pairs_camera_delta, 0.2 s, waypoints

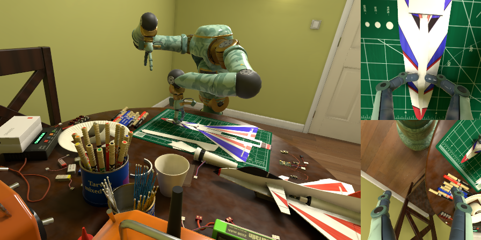R -136 -228 940, -8 91 40, 37 40 -84, 83, tips 0 -50 96, 0 49 97. L 0 12 857, 8 94 34, -40 34 -85, 7, tips 0 10 84, 0 -8 85. Camera 358, 8 -91 -40

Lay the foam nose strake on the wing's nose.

R: position x=+0 y=+0 z=+0 rotation rx=-0.1 ry=+0.0 rz=+0.0 | L: position x=+0 y=+0 z=+0 grip=+7 thumb thumb_x=+0 thumb_y=+4 thumb_z=+0 index index_x=+0 index_y=-5 index_z=+0
